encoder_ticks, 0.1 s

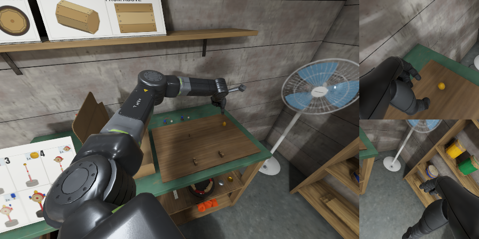R joints 84 54 -61 128 65 -98 66, 420 -195 277, 0 0 -100, 100 0 0, 96, tips 15 -12 123, 21 106 124, 4 106 125, -13 107 122, -28 104 102. L joints 100 44 -113 69 66 -53 83, 666 369 164, 16 -17 -97, -76 -66 -2, 27, tips 15 -18 124, 15 -75 125, 6 -44 74, -10 -40 66, -21 -39 60. Torso joints 320. Base. Head 48 38. Camera 62 65 603, 51 59 -63, 74 -67 -2
3006,2665,1349,3508,2792,937,2799,96,15,-12,123,21,106,124,4,106,125,-13,107,122,-28,104,102,3191,2551,767,2836,2804,1443,2998,27,15,-18,124,15,-75,125,6,-44,74,-10,-40,66,-21,-39,60,320,0,0,2048,2594,2480

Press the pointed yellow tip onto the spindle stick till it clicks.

3005,2665,1349,3508,2791,938,2800,96,15,-12,123,21,106,124,4,106,125,-13,107,122,-28,104,102,3102,2475,772,2702,2776,1527,3074,27,15,-18,124,15,-75,125,6,-44,75,-10,-40,66,-21,-39,59,320,0,0,2048,2593,2480
